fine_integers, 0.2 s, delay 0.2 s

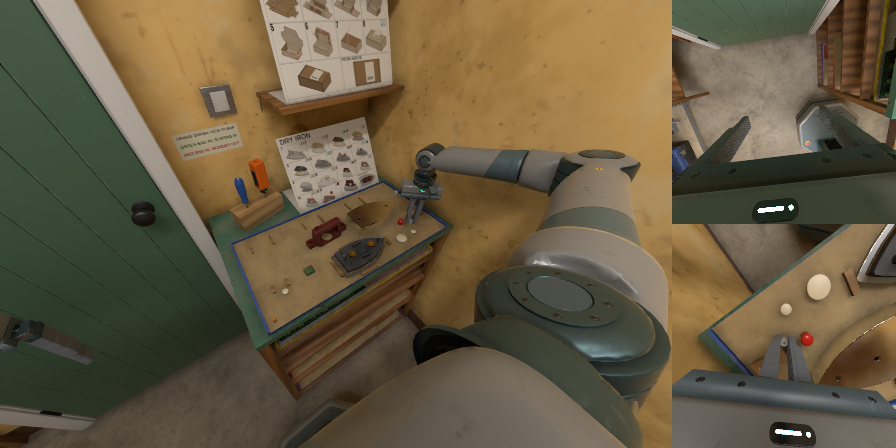R 477 -638 31, 0 0 -100, 68 73 0, 13. L 496 344 143, 0 0 -100, 0 -100 0, 128. Base. Head -34 44. Camera 122 -47 621, 59 -40 -70, -56 -83 0
47747,-63766,3123,-11455,-29249,17,1259,49607,34387,14270,-31415,-6,37,12800,0,0,0,-5971,7737

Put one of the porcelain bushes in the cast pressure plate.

47731,-63595,4404,-11450,-29276,-4,1067,49607,34377,14271,-31422,-7,22,12800,-6,4,1,-5963,7739
